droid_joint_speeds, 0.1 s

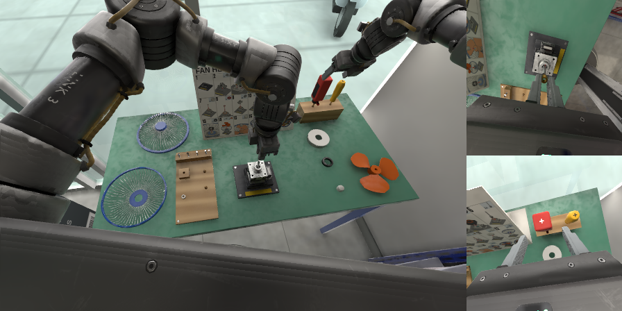R joints 97 26 -106 53 -56 5 107, 776 -295 260, 45 12 -88, 26 -97 0, 70. L joints 99 -8 -109 93 -70 8 115, 451 -43 188, 0 0 -100, -97 -26 0, 13. Torso joints 814. Camera 119 8 695, 53 6 -85, 11 -99 0

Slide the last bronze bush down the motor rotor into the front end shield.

[0.00, 0.00, 0.00, 0.00, 0.00, 0.00, 0.00, 0.37, -0.04, 0.00, -0.03, -0.02, 0.02, -0.03, -0.02, 1.00, 0.000]
